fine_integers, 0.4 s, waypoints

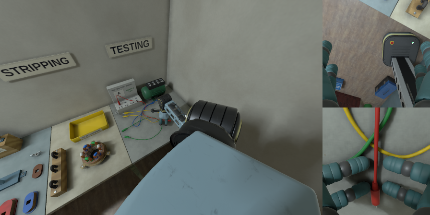R 321 -450 -8, 0 0 -100, 46 -89 0, 14, tips 19 -15 109, 19 15 109, -19 15 109, -19 -16 109. L 474 309 291, 0 0 -100, 0 -100 0, 112, tips 19 66 131, 19 -66 131, -19 -66 131, -19 66 131. Base. Head -57 49. Camera 94 -64 663, 36 -55 -76, -84 -55 0
32092,-44961,-782,30484,7395,3,1352,1857,-1451,10859,1857,1521,10859,-1857,1506,10869,-1857,-1557,10856,47358,30933,29104,31398,6,-27,11170,1857,6611,13104,1857,-6610,13103,-1857,-6610,13103,-1857,6615,13101,0,0,0,-9915,8576

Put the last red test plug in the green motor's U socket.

32248,-44819,-1057,30508,7387,-19,203,1857,-797,10950,1857,908,10934,-1857,816,10961,-1857,-938,10945,47478,30946,29055,31404,7,-17,11170,1857,6611,13104,1857,-6610,13103,-1857,-6610,13103,-1857,6615,13101,-5,-6,-2,-9913,8577
